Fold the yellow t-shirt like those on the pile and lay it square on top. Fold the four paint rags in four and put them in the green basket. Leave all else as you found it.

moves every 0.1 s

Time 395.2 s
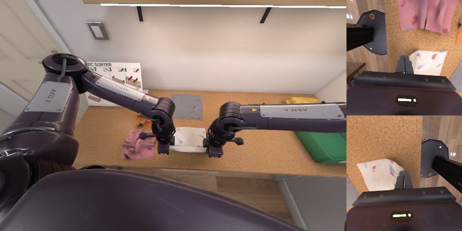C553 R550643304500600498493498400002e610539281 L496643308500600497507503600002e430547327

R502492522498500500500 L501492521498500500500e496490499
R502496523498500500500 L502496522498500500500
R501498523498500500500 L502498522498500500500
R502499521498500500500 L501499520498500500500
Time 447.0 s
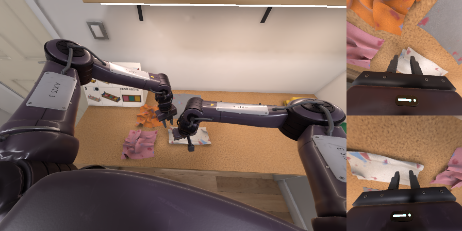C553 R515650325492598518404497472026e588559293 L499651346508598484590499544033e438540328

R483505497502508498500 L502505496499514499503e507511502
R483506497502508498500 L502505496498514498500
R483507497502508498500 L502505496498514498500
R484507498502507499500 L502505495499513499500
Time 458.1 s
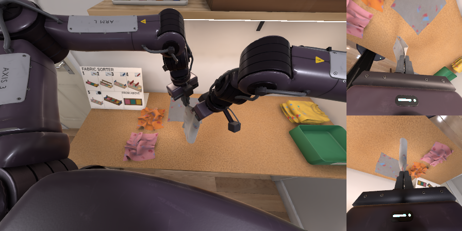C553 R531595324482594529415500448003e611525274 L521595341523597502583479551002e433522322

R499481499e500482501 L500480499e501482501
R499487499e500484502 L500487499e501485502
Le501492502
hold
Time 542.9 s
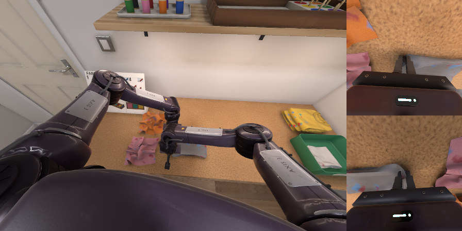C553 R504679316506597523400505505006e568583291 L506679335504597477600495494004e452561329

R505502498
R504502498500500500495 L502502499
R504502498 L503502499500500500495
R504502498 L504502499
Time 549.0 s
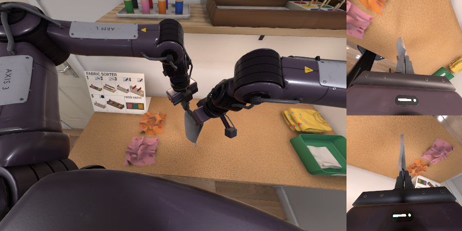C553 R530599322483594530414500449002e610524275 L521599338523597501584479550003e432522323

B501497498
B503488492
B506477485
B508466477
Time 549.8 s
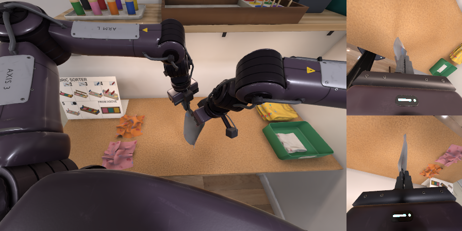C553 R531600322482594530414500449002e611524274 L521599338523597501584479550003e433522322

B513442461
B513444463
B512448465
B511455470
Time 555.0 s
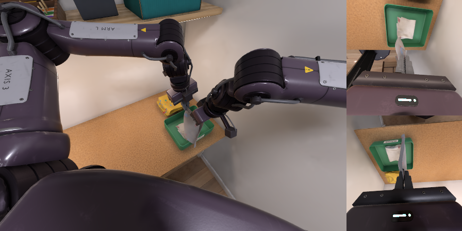C553 R530599322482594530414500449002e610524275 L521599338523597502584479550003e432522323

hold
hold
hold
hold
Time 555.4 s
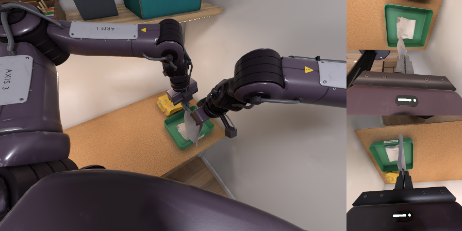C553 R530599322482594530414500449002e610524275 L521599338523597502584479550003e432522323

hold
R499499500 L499499500
R497499502 L497499503
R494500506 L494500506
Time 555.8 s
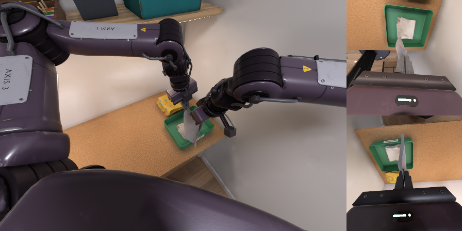C553 R530599323482594530414500449002e609524276 L520599339523597502584479550003e432522323

R491500509500501500500 L491500509500501500500
R489499511 L489499513
R487498514500501500500 L488499515500501500500
R487499515 L487499516
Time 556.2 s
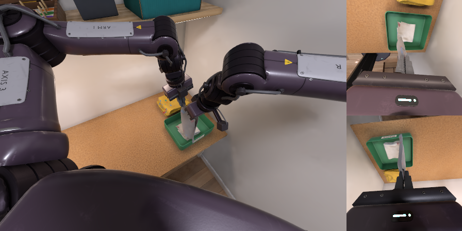C553 R525599328483594530413500450002e605524280 L516599344523597501585479549003e429523322

R488500515500502500500 L487500516501501500500
R489505514 L488505515
R489510513 L489510514
R491517512 L491517513
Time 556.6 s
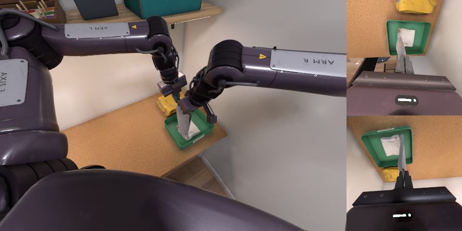C553 R520602335483594530413500451002e598525285 L511602352523597501585479548003e427525321

R493523509e488509510 L493522510
R497524505 L496523506
R500522502 L499522502
R504521500 L503521500
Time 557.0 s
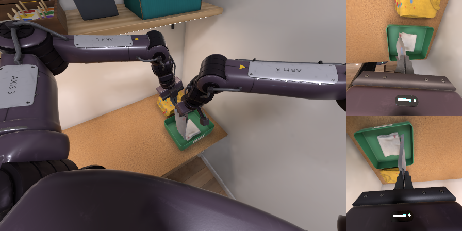C553 R518612339483594530413500451002e595529288 L509612355523597501585479548003e427530322

R506521500 L506520501
R508521501 L507520503e514506506
R509520503 L508520504
R511519504500500499500 L510517504
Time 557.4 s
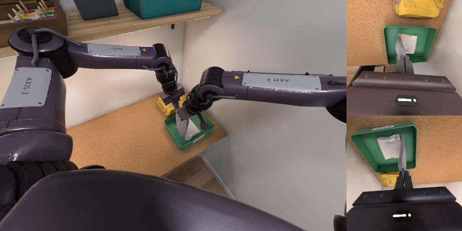C553 R521621340483594530413500451002e596535289 L512622357523597501585479548003e431533325

R512517505 L511516505
R515516506501500499500 L514516507501501499500
R517515507501500499500 L516515508
R518515508e505506498 L518515509
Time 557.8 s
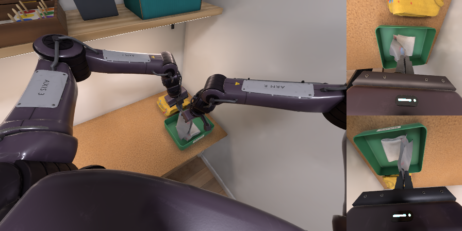C553 R527629344485594531413502451002e599539288 L518629360524597501585478548003e437537327

R519515508501500499500e504504498 L518515509
R519515508 L517514509
R518514508500500499500 L517514508501500499500
R517515508500501498500 L516515508
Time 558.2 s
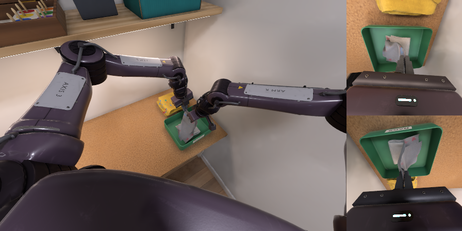C553 R534636348485594531413503451002e601541287 L525636364525597501585478548003e447541329

R516516508501501498500 L515516508
R515515508 L515515508501500499500
R516516507501500499500 L515515508502500499500
R516516507501500498500 L515516507
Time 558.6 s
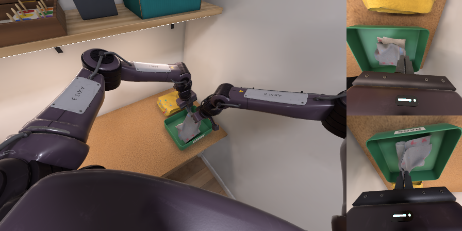C553 R541643352488594532413505451002e602545286 L532643368526597502585476547003e455547329

R516515507501500498500 L515515507501500499500
R514514506 L513514507
R512512506501500499500 L511513507501500499500
R510510505e497504502 L509510505
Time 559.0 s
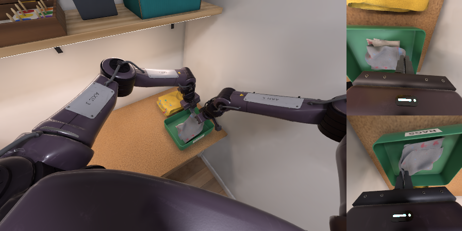C553 R548650355489594534413507451002e602548286 L539650372527596503584475547003e464552328

R508508503 L507508503501500499500
R505504502501500499500 L504504502
R503503500 L502502501
hold
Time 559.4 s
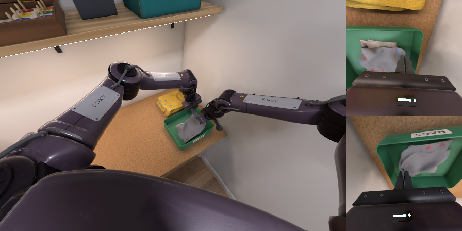C553 R550653357490593534413509451002e602549286 L541653373528596503584474547003e468554327

hold
hold
L499499499
hold
hold
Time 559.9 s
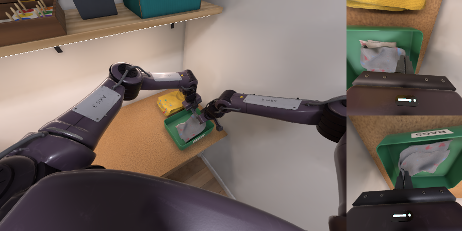C553 R550653357490593534413509451002e602549286 L541653373528596503584474547003e468555327

hold
R500499499 L499499499
R501499499500501499500 L500499500
R503499500500501498500 L502499500501500499500
R504499501501500498500 L503499501502500498500
R505499502501500497500 L504499503502500498500
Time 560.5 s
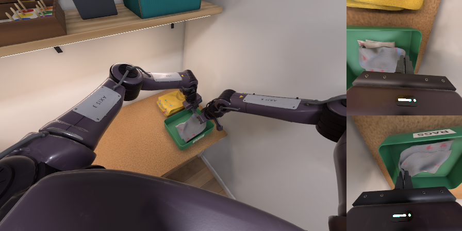C553 R552653358492593535413511451002e602549286 L543653374529596504584472547003e468555327

R507499503502500497500 L506500504502500498500
R509500504502500496500 L508499504502500497500
R510500505502500496500 L508499504502500497500
R509499505502500495500 L508499505502500497500
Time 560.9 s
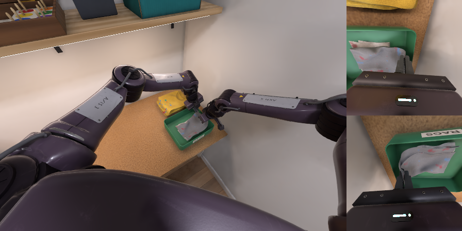C553 R555653360497593538414516452002e601548287 L546653376533594506583468547003e470556326

R509499504503500495500 L509500505502500496500
R508500504503500496500 L508500505502500497500
R508500503502500497500 L506499503502500497500
R506499502501500497500 L505499502502500498500
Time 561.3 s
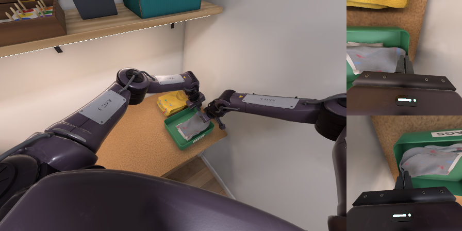C553 R559653362502591541415523452002e601548287 L550653379537592508581463546003e472558326

R504499502501500497500 L503499502502500498500
R502499501 L501499501
R501499500 L500499500
R501499499
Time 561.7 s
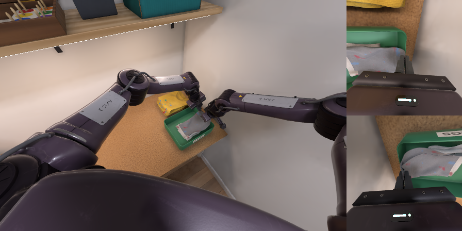C553 R561653363504591542416526452002e600548287 L552653380539592510580461545003e473559325

hold
hold
hold
R498499497 L497498498
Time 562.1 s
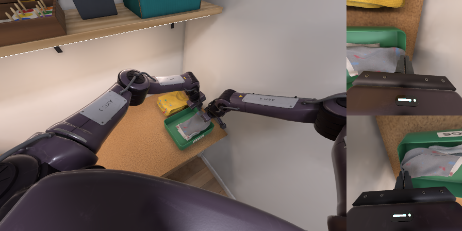C553 R561653363504591542416525452002e600548287 L552653380539592510580461545003e473559325

R496498496500501501500 L495498497500500501500
R493496495499501502500 L492496495499500502500
R491495493498500502500e498497503 L489495493498500503500
R487495491498500503500e497497502 L486495491498500505500
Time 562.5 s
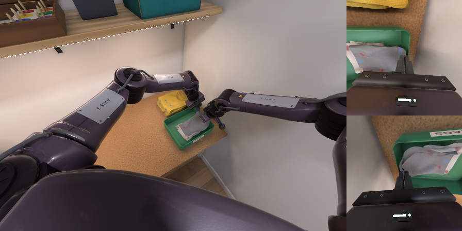C553 R558653361501592540415522452002e600548287 L548653378535593507582465546003e471558326

R484496489497500505500e499500501 L483496489497500506500
R482498487496500506500 L481498487496500507500e501493500
R481499487496500505500 L479499486496500507500
R480502487498500503500 L479501487497500505500
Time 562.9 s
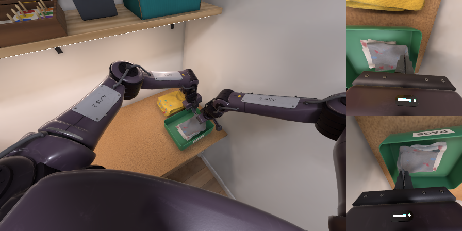C553 R551652357494593536413513452002e601548287 L542652374527596503584475548003e468553327

R479506486498500502500 L478507486497501504500
R480509487 L480509488497501503500
R481511488499500500500 L481510489497500503500
R483512489 L482512489498500503500
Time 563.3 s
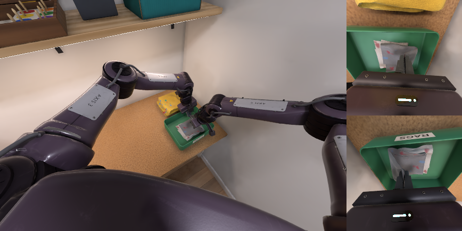C553 R541657351493594534413511451002e598551289 L532657368522598498586482548003e464554328

R486512490499500499500 L484512490498500502500
R487513490 L486513491498500501500
R488513492500500498500 L487513491499501501500
R489513493 L488513493499500502500
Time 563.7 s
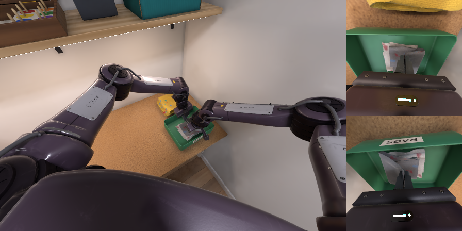C553 R535663348494594533414512451002e593556291 L526663365520598496586485548003e459556328

R491513494e487507505 L490513494
R493512494e489506504 L492512494499500501500
R494511495e492509502 L493511495
R495510495 L495510496500500501500
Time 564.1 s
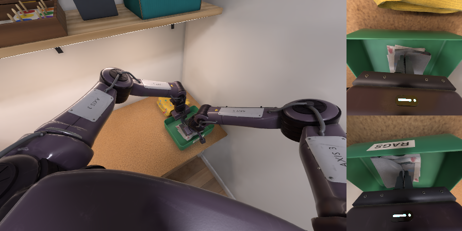C553 R532669346495594533414512451002e590559292 L523669363519598494586486549003e458559328

R496508496 L496509497
R498507497 L497506498
R499505498 L497504498
R499503498 L498503498500500501500
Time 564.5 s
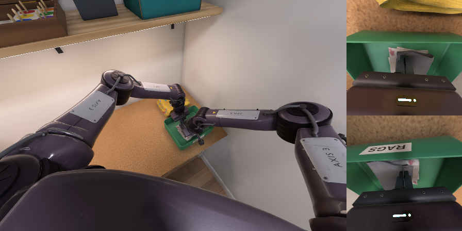C553 R531672346495594533414512451002e588561293 L522672362518598494586487549003e458561328

hold
hold
hold
R501500499 L500500499
R500501499499501500510 L500501499500501500510
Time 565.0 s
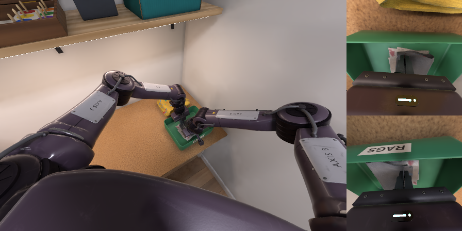C553 R531672346495594533414512451002e588562293 L522672362518598494586487549003e459562328

R500501498499501500504 L499501499500501500504
R500500499500500499508 L499500499500500500508
hold
R500499499500500500500
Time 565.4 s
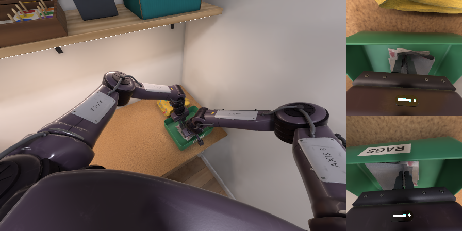C553 R531673346495594533413513452003e587562293 L522673362518598494587487548005e459562328

hold
hold
hold
hold
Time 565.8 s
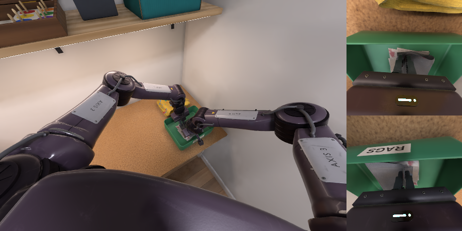C553 R531673346495594532413512452010e587562293 L522673362518598494587487548011e459562328

hold
R500499499500500500510 L499499498500500500510
hold
L500498499
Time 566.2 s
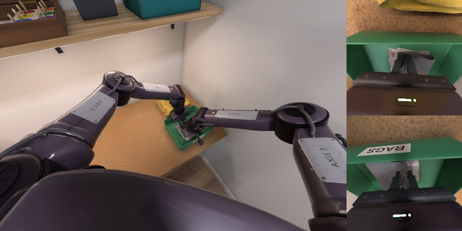C553 R531672346495594532413512452020e587562293 L522673362518598494587487548020e459562328

L500498499
R500499498500500500510 L500499499500500500509
L499499498
R500498499 L499498498
